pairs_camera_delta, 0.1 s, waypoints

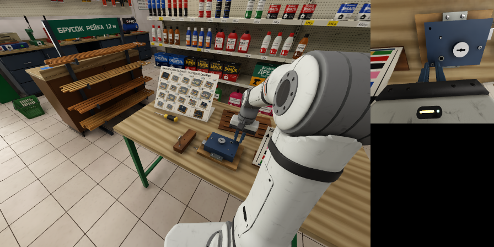R 258 78 661, 0 77 64, -87 -32 37, 15. Base. Camera 563, 0 -77 -64

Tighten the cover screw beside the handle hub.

position x=+0 y=+3 z=+2 rotation rx=+0.1 ry=+0.8 rz=+0.2 | base forward=-1 left=+0 turn_left=+0.0
